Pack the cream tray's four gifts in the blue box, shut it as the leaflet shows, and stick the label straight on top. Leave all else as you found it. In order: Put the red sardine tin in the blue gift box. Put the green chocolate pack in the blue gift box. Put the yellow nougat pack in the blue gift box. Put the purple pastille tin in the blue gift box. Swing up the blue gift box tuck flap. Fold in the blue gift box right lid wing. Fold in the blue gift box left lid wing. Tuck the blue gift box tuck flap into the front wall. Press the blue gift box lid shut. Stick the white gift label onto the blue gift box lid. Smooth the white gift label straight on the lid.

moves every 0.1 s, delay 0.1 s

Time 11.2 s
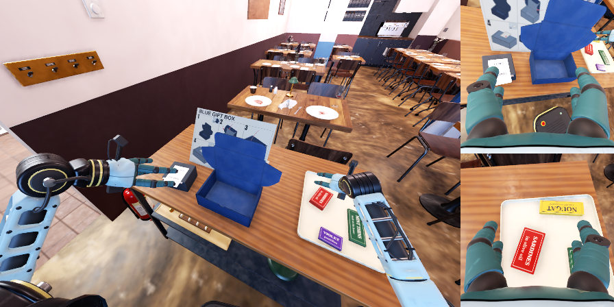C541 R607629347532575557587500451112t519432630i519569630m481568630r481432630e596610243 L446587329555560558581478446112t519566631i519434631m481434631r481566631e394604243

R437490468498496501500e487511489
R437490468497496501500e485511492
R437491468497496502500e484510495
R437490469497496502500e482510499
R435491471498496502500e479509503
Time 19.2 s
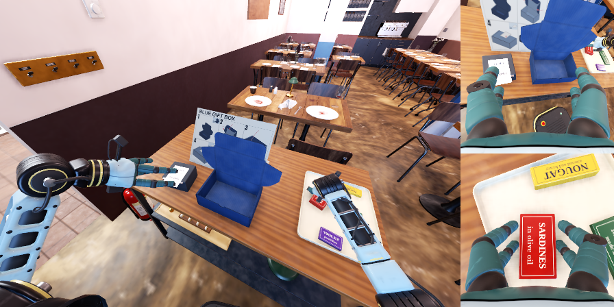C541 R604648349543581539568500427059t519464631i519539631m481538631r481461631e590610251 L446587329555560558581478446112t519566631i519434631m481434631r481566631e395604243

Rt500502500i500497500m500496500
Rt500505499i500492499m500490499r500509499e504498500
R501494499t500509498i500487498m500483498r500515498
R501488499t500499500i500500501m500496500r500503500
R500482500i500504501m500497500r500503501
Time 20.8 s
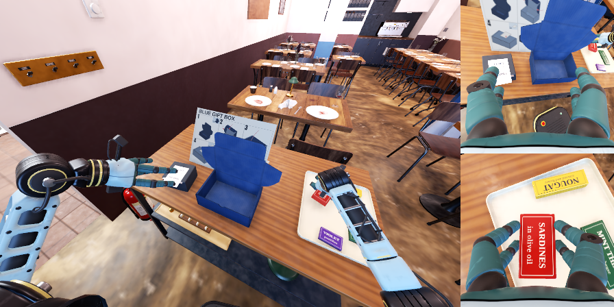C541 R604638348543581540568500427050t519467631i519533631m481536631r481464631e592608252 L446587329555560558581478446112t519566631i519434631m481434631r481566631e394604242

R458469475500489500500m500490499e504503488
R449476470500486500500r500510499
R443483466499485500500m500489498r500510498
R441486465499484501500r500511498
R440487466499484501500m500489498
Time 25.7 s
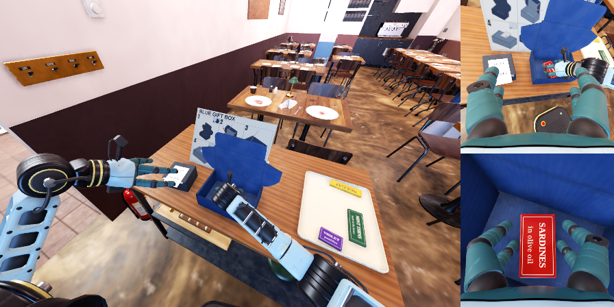C541 R500647348506582557600500491072t519456631i519545631m481540631r481460631e553609265 L446587329555560558581478446112t519566631i519434631m481434631r481566631e395604242

R510464493t500501500i500498500m500498500r500502500
R516449490t500505500i500493500m500493500r500508499e514497505
R526443485500501500500t500501500i500498500m500501500r500500499e520498504
R536446480500502500500r500498500e525500501
R548460475500504500500e531505492
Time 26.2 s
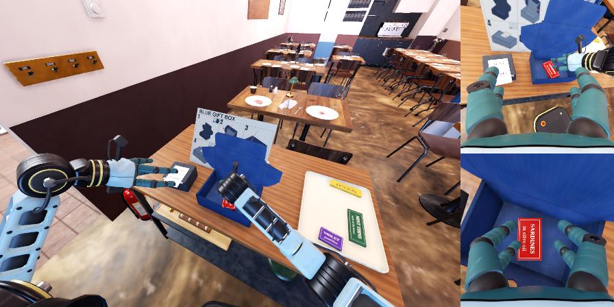C541 R506630344505582558600500491062t519461631i519539631m481537631r481463631e558609265 L446587329555560558581478446112t519566631i519434631m481434631r481566631e395604242

R556475471499506499500e536509484
R562487469499507499500e540510477
R564494468499507499500e542510472
R565497469499507499500e543507468
R566499470499507499500e543504464
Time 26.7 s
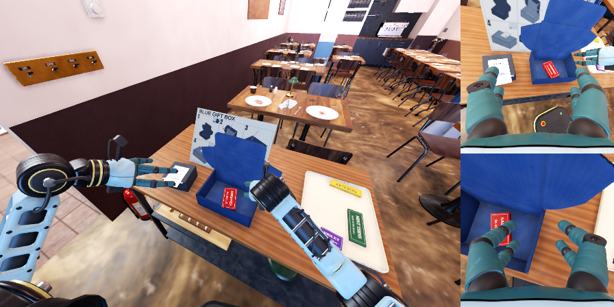C541 R530621332509582557599501483063t519460631i519540631m481540631r481460631e573612258 L446587329555560558581478446112t519566631i519434631m481434631r481566631e395604243

R567501472499507499500e543500462
R568503475500508499500e543497459
R569506478500508499500e542493457
R570508481500508499500e540489456
R570510484499507499500e537486456
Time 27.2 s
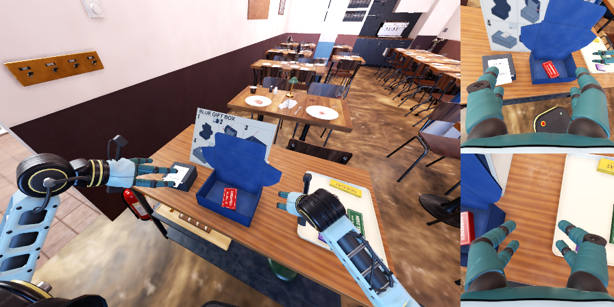C541 R559622322515582556596501473063t519460631i519540631m481540631r481460631e592613241 L446587329555560558581478446112t519566631i519434631m481434631r481566631e395604243

R570511486499507499500e533483457
R569511488500507499500e529480458
R569512488500507499500
R569512489500507499500
R569512488500507499500
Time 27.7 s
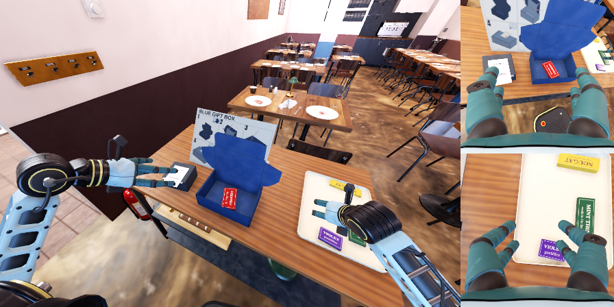C541 R592627316521582553593501463063t519460631i519540631m481540631r481460631e608603219 L446587329555560558581478446112t519566631i519434631m481434631r481566631e394604243

R569511488500507499500
R567511489500507499500e509484475
R556509490500506499500
R542507492500505499500
R523504495
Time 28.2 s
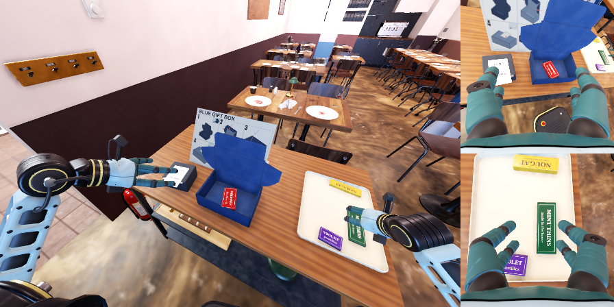C541 R616632312525582551590500455063t519460631i519540631m481540631r481460631e611598210 L446587329555560558581478446112t519566631i519434631m481434631r481566631e394604243

R510502497
R502500499
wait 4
R499500499
hold
hold
hold
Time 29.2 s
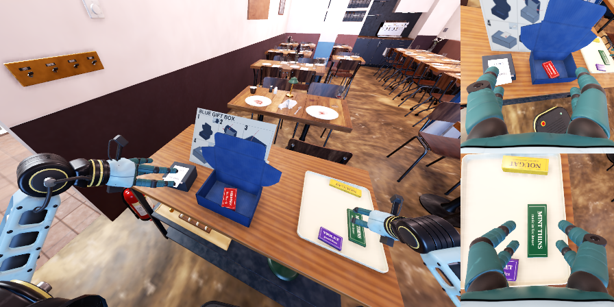C541 R621633312527582551589500454063t519460631i519540631m481540631r481460631e611598208 L446587329555560558581478446112t519566631i519434631m481434631r481566631e394604243

R501505502
R503511506
R506521512
R508528516
R507531516501499500500
R506528513e496507511
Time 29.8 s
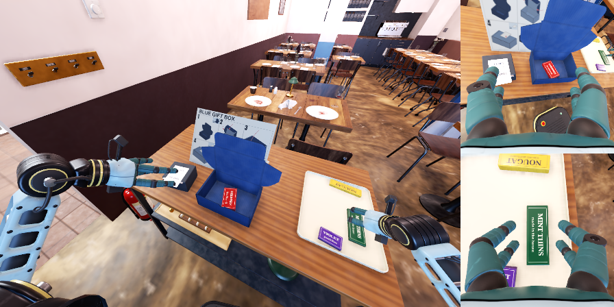C541 R622639315527582550589500454063t519460631i519540631m481540631r481460631e610600211 L446587329555560558581478446112t519566631i519434631m481434631r481566631e394604243

R504521507
R502514503
R501507501500500500500
hold
hold
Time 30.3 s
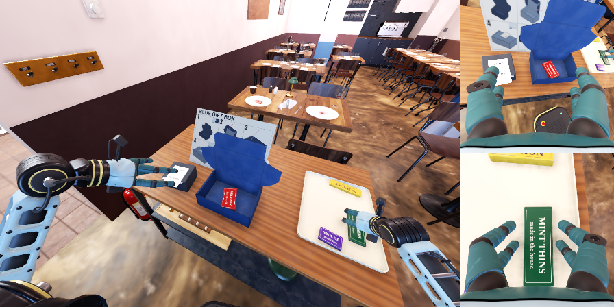C541 R624648319526582551589500454063t519460631i519540631m481540631r481460631e608602214 L446587329555560558581478446112t519566631i519434631m481434631r481566631e394604243

R500500499
Rr500499500
Rt500506500i500494500m500494500r500505500
Rt500510500i500490500m500490500
R500499499t500505500i500495500m500495500
Rt500505500i500495500m500495500r500505500
Ri500497500m500495500r500505500
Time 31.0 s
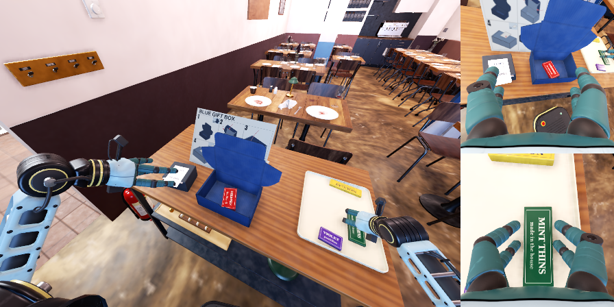C541 R624648319526582551589500454049t519468631i519533631m481534631r481464631e609602215 L446587329555560558581478446112t519566631i519434631m481434631r481566631e394604243

Rr500505500
Rm500498500r500502500
Rt500504499i500493499m500493499r500507499
R500498500t500508498i500487497m500487498r500513498
R500492500t500509498i500486497m500485497r500516497
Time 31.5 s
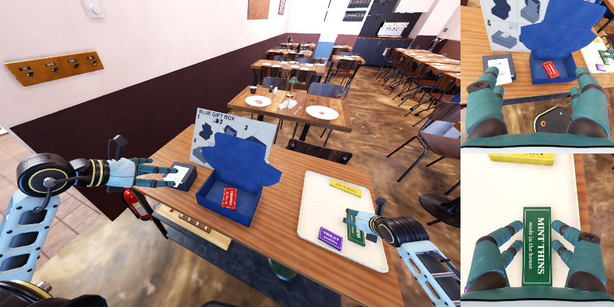C541 R624648319526582551589500454040t519472631i519528631m481532631r481467631e609602215 L446587329555560558581478446112t519566631i519434631m481434631r481566631e394604243

R499482499t500497501i500504501m500498500r500504500
R493468499500497500500m500498500
R484458499500493500500m500497500r500504500
R467459500500486500500r500505499e512486499
R451467500500479500500i500502500m500495500r500506500
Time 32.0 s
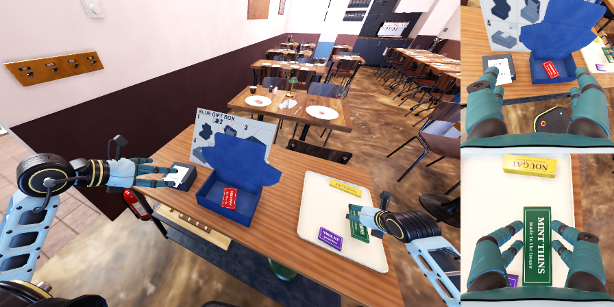C541 R621637319524582552591500458041t519471631i519528631m481533631r481467631e610600214 L446587329555560558581478446112t519566631i519434631m481434631r481566631e394604243

R439477500500473500500r500506500
R433482501500470501500m500494499r500507499
R430485501500469501500m500493499
R429486501500469501500m500492499
R429486501500469501500r500507499e502500519
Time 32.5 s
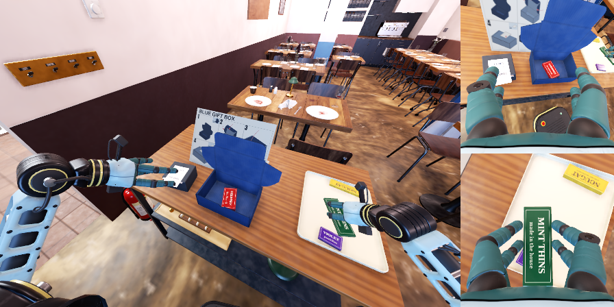C541 R594627320503582557600499497043t519471631i519529631m481533632r481468632e613596216 L446587329555560558581478446112t519566631i519434631m481434631r481566631e394604243

R430486501500469501500m500491499r500508499
R429486502500470501500m500491498r500508498
R429488505500470501500m500490498r500509498
R429489509500471501500
R429492513500473501500m500490498r500510498
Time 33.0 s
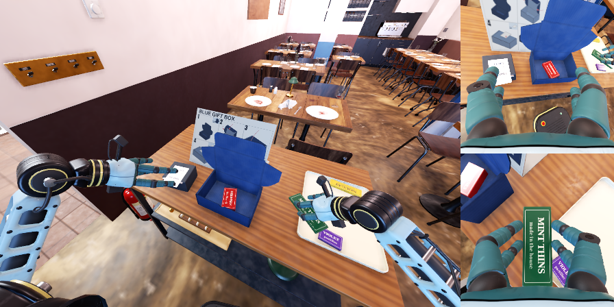C541 R564622321478582552592499539043t519471631i519529631m481532631r481468631e612599227 L446587329555560558581478446112t519566631i519434631m481434631r481566631e394604243

R430495517500475501500m500489498
R431497520500476501500r500511498
R432499524501478501500
R432500526501479501500m500488497
R433501528501480501500r500512498
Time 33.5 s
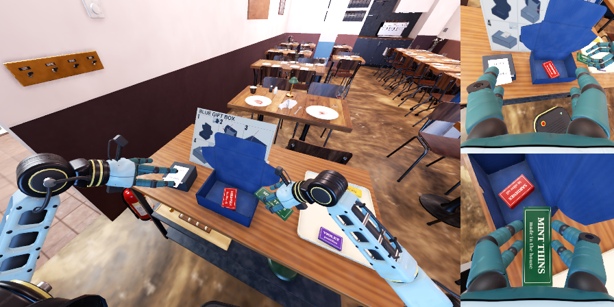C541 R531621331460582540571500571043t519471631i519529631m481532631r481468631e596605252 L446587329555560558581478446112t519566631i519434631m481434631r481566631e394604243

R433501528501480501500m500487497
R434503528501481501500r500513498
R436506527501482500500
R445518523501485500500m500487497r500514497
R457530518501488500500m500486497
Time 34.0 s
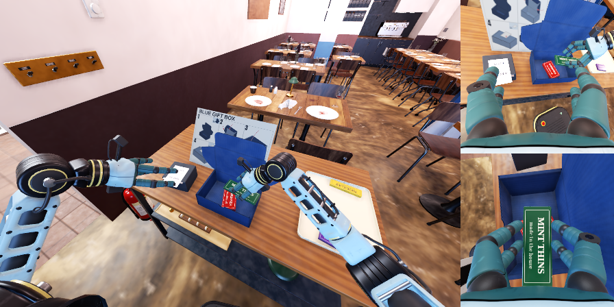C541 R506624342451582528550500586043t519471631i519529631m481531631r481468631e580603267 L446587329555560558581478446112t519566631i519434631m481434631r481566631e395604242

R474540512501493501500
R487543507r500515497
R495538503m500485497
R498528501r500516497
R499516499
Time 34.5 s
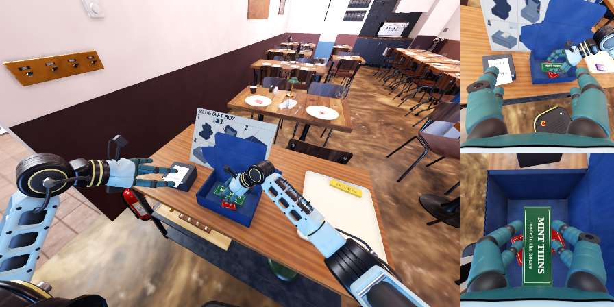C541 R497640347448582524543501590043t519471631i519529631m481531631r481468631e569603271 L446587328555560558581478446112t519566631i519434631m481434631r481566631e395604242

Rm500484497
Rr500517497
Rr500517496
Rm500483497
Rr500518496
Rm500482497
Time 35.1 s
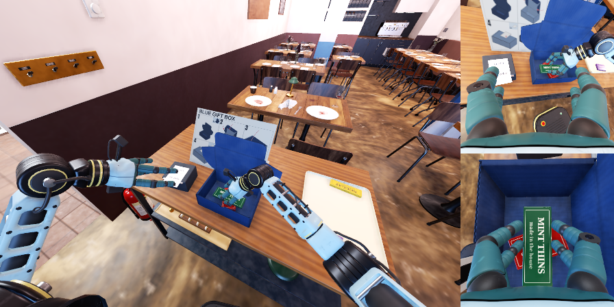C541 R496643346448582525543500590043t519471631i519529631m481532631r481469631e568604270 L446587328555560558581478446112t519566631i519434631m481434631r481566631e395604242

R502499499r500518496
hold
Rm500481496r500519496
hold
hold
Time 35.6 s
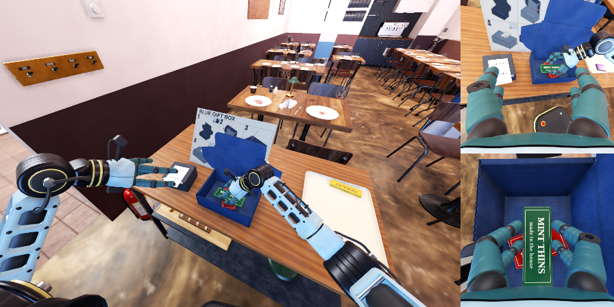C541 R497643347448582525543500590043t519471631i519529631m481532632r481469631e569604270 L446587328555560558581478446112t519566631i519434631m481434631r481566631e395604242

Rt500488500i500512500m500493498r500507498
Rt500487500i500513500m500496499r500504499
Rm500498499r500502499
Rm500499499r500500499
Rm500501499r500498500
Rm500503499r500497500
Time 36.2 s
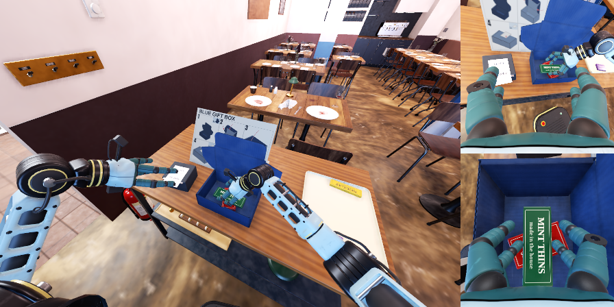C541 R497643347448582525543500590067t519458631i519541631m481533631r481467631e569604270 L446587328555560558581478446112t519566631i519434631m481434631r481566631e395604242

Rm500504500r500496500
Rm500507500r500493500
Rm500507501r500493501
R501498499t500504500i500496500m500501501r500499501
R504490497t500503500i500495500m500493500r500507500
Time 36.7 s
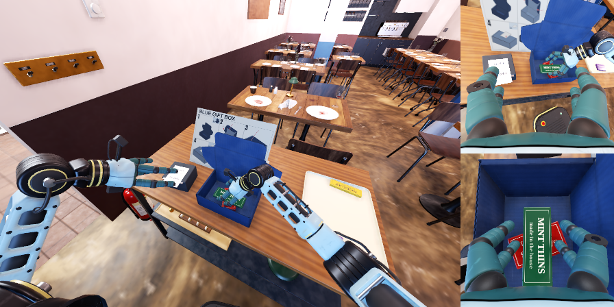C541 R497642347448582525543500590068t519458631i519542631m481539631r481461631e569604270 L446587329555560558581478446112t519566631i519434631m481434631r481566631e395604242

R508479495t500503500i500496500m500498500r500502500
R516464491500501500500t500504499i500494499m500494499r500505499e519495501
R524453486500503500500t500501500i500499500m500502500r500498500e527494499
R537452480501508501500i500501500
R548459475501513501500
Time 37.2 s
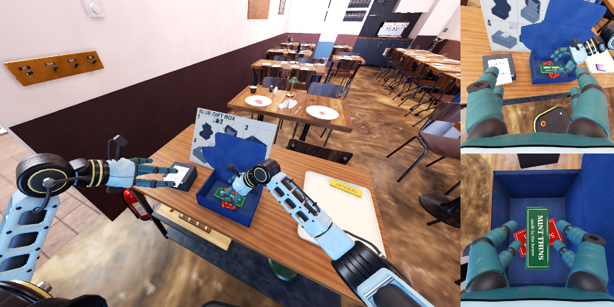C541 R501632344449582526544500590057t519463631i519536631m481535631r481465631e574603270 L446587328555560558581478446112t519566631i519434631m481434631r481566631e395604242

R558474472501518502500
R563486470501522502500
R565494470501524502500
R565497470501525502500
R566498472501526501500
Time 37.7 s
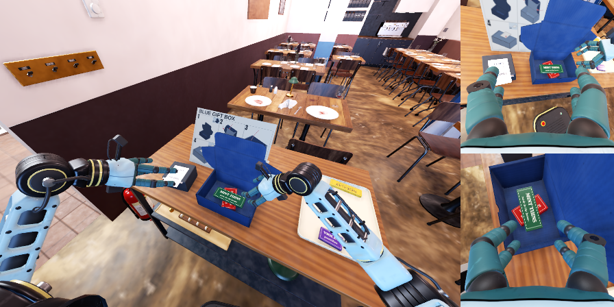C541 R525621333455579541566499575060t519462631i519538631m481538631r481462631e593606255 L446587329555560558581478446112t519566631i519434631m481434631r481566631e395604243

R568500476501526501500
R569501484502526501500
R570503493502526501500
R570505504502525500500
R569507513502525500500e513489478
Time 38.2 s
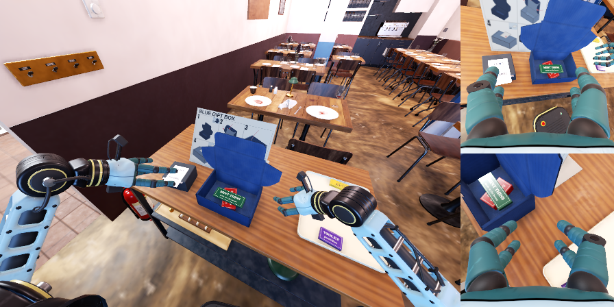C541 R557620326474577558591500541060t519462631i519538631m481538631r481462631e609602230 L446587329555560558581478446112t519566631i519434631m481434631r481566631e394604243

R568508521502524499500
R566509525503523499500
R565509528503522499500
R565509529503522499500
R565509529503523499500
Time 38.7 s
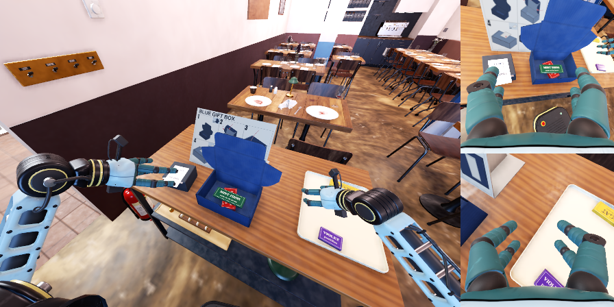C541 R583624334492575566599499512060t519462631i519538631m481538631r481462631e610601228 L446587329555560558581478446112t519566631i519434631m481434631r481566631e394604243

R565509529503523499500
R564509529503523499500e494503521
R564509529503522499500e493501525
R564509529503522499500e492500529
R564509529503522499500e489499533
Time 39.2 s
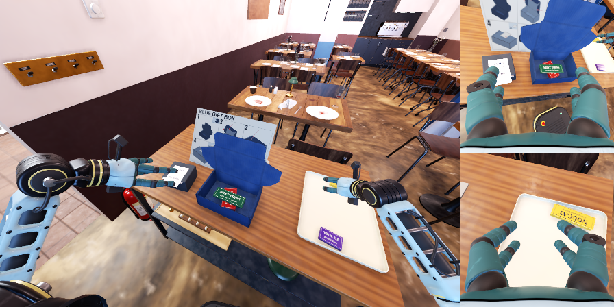C541 R610628347514573567598499480060t519462631i519538631m481538631r481462631e608602235 L446587329555560558581478446112t519566631i519434631m481434631r481566631e394604243

R563509529503523499500e488496537
R560508528503522499500
R549506522502518498500
R536505516502513498500
R520502508
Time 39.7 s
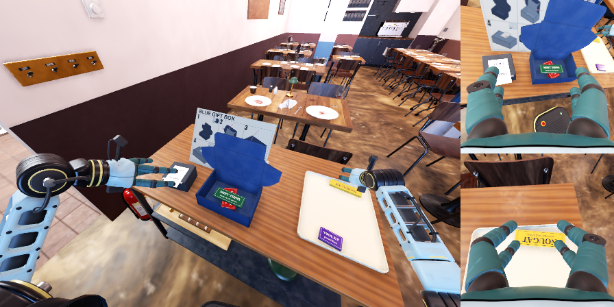C541 R637632360534571562587500451060t519462631i519538631m481538631r481462631e603600251 L446587329555560558581478446112t519566631i519434631m481434631r481566631e394604242

R509501502501504499500
hold
hold
hold
hold
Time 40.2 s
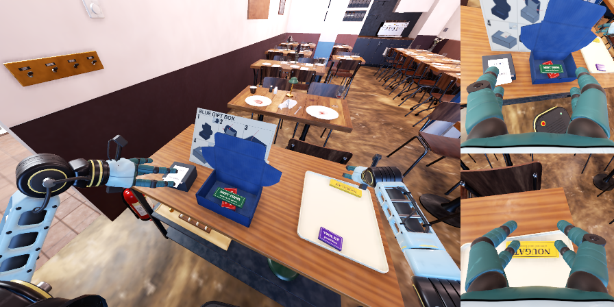C541 R642632362539570560584500445060t519462631i519538631m481538631r481462631e602598255 L446587329555560558581478446112t519566631i519434631m481434631r481566631e394604242

hold
R502504502
R505510505
R508519510500499500500
R509525512
R506526509
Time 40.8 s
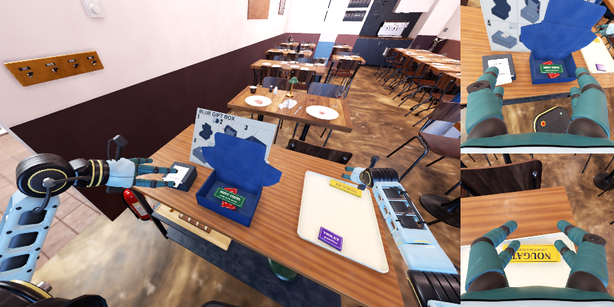C541 R644637364539570560584500446060t519462631i519538631m481538631r481462631e601598257 L446587329555560558581478446112t519566631i519434631m481434631r481566631e394604242

R503522503
R499514496500501500500
R496507491500503500500
R490502483499507501500
R485501475498511502500
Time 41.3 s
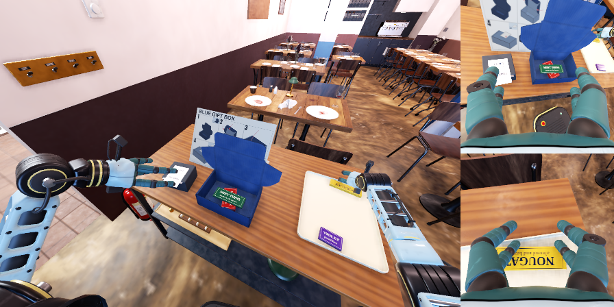C541 R645644365540570559583500444060t519462631i519538631m481538631r481462631e598597260 L446587328555560558581478446112t519566631i519434631m481434631r481566631e394604242

R481500469497514502500
R478500467497515502500e498516477
R476500468497516502500e497514480
R475501469497516503500m500501500
R475501471497515503500
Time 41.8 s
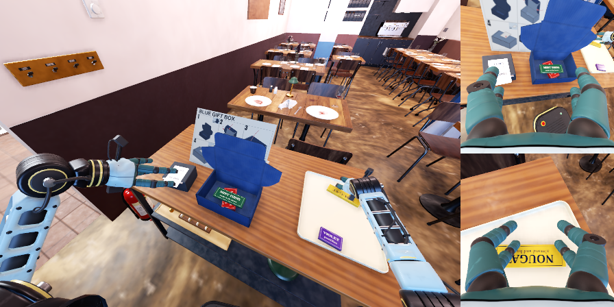C541 R635644351550573547568500427060t519462631i519538631m481538631r481462631e597606249 L446587329555560558581478446112t519566631i519434631m481434631r481566631e394604243

R476501473497514503500
R478500478498512503500
R482498482498510502500
R488488488
R493478493499500501500
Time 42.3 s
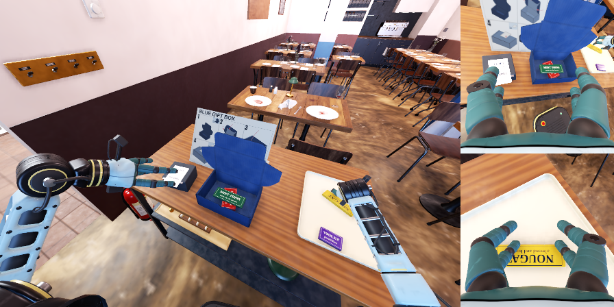C541 R627644342554576537556500417060t519462631i519538631m481538631r481462631e594609246 L446587329555560558581478446112t519566631i519434631m481434631r481566631e394604243

R496474495499487501500
R497478494498474501500e522492478
R496486493498464500500e528489469
R495491493498460500500e530486467
R495495493498459501500e528483470
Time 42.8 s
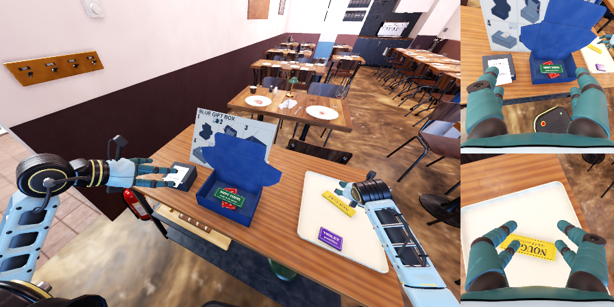C541 R625636340541577549577499437060t519462631i519538631m481538631r481462631e600608239 L446587329555560558581478446112t519566631i519434631m481434631r481566631e395604243

R495495493498459501500e527480474
R495495493498459501500
R495495493499458501500
R495495493499458502500
R495495494499459502500
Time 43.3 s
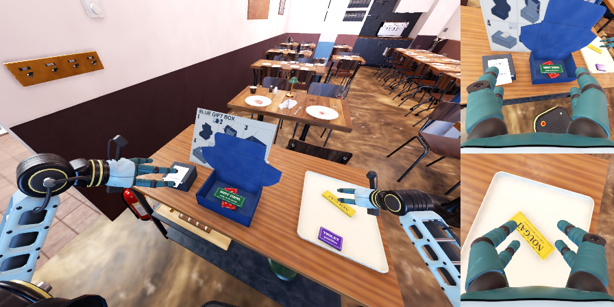C541 R621634337502580561600498499060t519462631i519538631m481539631r481462631e612598228 L446587329555560558581478446112t519566631i519434631m481434631r481566631e394604243

R495495494498459501500
R495495495498461501500
R496496496499467501500
R497496497499476501500
R498498498500486501500
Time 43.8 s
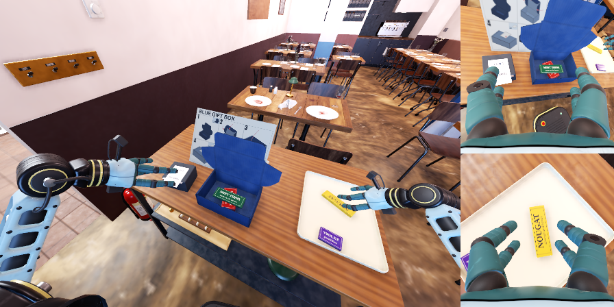C541 R619633335473581552589499546060t519462631i519538631m481538631r481462631e615594232 L446587329555560558581478446112t519566631i519434631m481434631r481566631e394604243

hold
R499499499
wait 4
R499500499
hold
hold
hold
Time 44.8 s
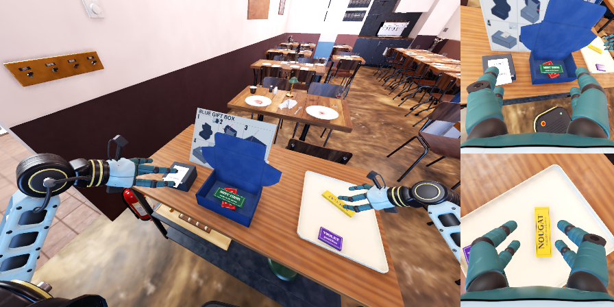C541 R618633335468581550584500554060t519462631i519538631m481538631r481462631e615593234 L446587329555560558581478446112t519566631i519434631m481434631r481566631e394604243

R499504503t500504500i500496500m500496500r500504500
R498511507500499500500i500494500m500494500r500506500
R497521513500498500500i500496500m500496500r500503500
R497528517500498500500t500504499i500494499m500494499r500506499
R497530517500498499500t500501500i500500499m500499500r500500499
R496528514i500501500m500501500r500499500
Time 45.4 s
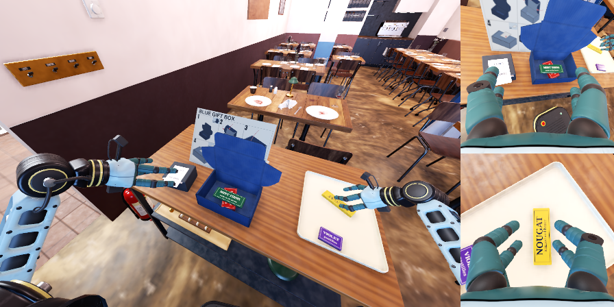C541 R617639339467581549583501555051t519466631i519533631m481534631r481467631e612595239 L446587329555560558581478446112t519566631i519434631m481434631r481566631e394604243

R496521508m500502500
R498514504
hold
R499503500500500500500
hold
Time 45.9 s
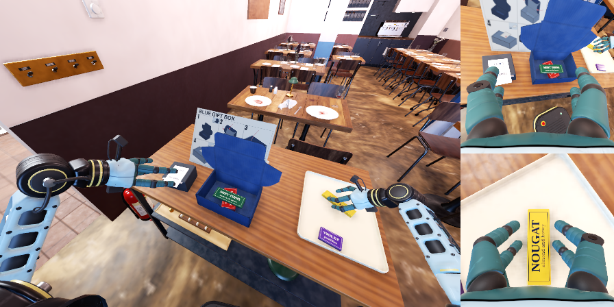C541 R616648343467581549583500556052t519466631i519534631m481534631r481466631e609597244 L446587329555560558581478446112t519566631i519434631m481434631r481566631e394604243

hold
R500500499
Rt500506500i500494500m500494500r500506500
R500499499t500502500i500498500m500498500r500502500
Rt500505499i500492499m500492499r500509499
Rt500509498i500486497m500485497r500515497
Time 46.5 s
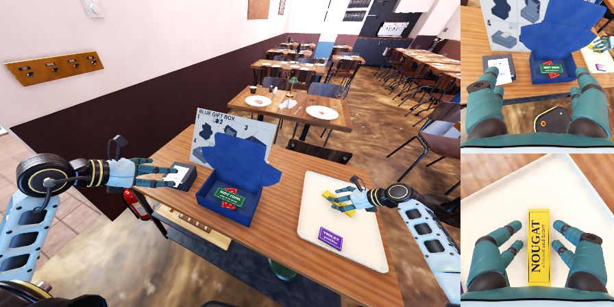C541 R616648343467581548583500556046t519470631i519531631m481532631r481468631e609597245 L446587329555560558581478446112t519566631i519434631m481434631r481566631e394604243

Rt500512497i500482496m500482496r500518496
Rt500510498i500485497m500485497r500515496
Rt500507499i500490498m500484497r500516496
Ri500495499
R500497499t500494503i500510504m500497501r500502501
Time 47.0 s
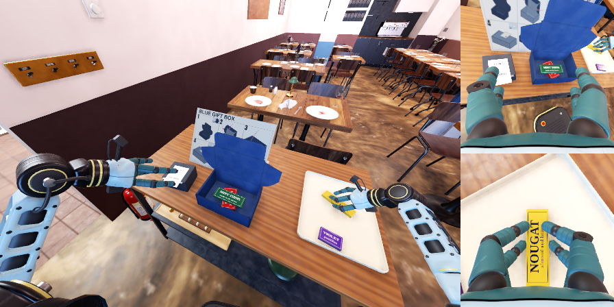C541 R616648343467581548583500556015t519482628i519513628m481526630r481475630e609597244 L446587329555560558581478446112t519566631i519434631m481434631r481566631e394604243

R500492499i500512504
R499483499t500494502m500496500r500503501
R494469498500499500500r500505500
R487459495500498500500m500495499
R472459489500495500500m500494499r500506499
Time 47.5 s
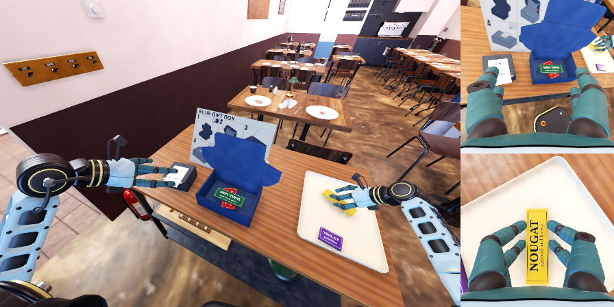C541 R616643343467581548583500556030t519477631i519523631m481526632r481473632e610596243 L446587329555560558581478446112t519566631i519434631m481434631r481566631e394604242

R458466484500493500500
R446475480500491500500m500493499r500507498
R440482478500490501500
R437485477500489501500r500508498
R436486476500489501500m500492498r500508498
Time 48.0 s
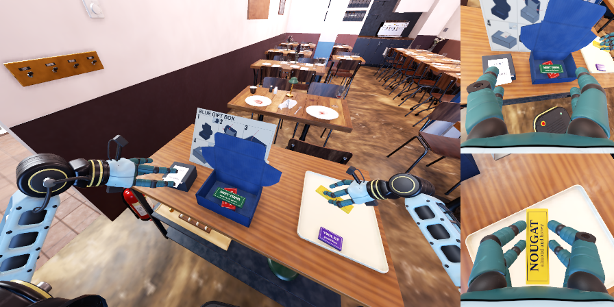C541 R599629337464581545577499564031t519476631i519523631m481526632r481474632e613596236 L446587329555560558581478446112t519566631i519434631m481434631r481566631e394604243

R436486476500489501500m500491498
R436486476500489501500r500509498
R435487479500490501500m500490497r500509497
R434488483500490501500r500510497
R433490490500490501500m500489497
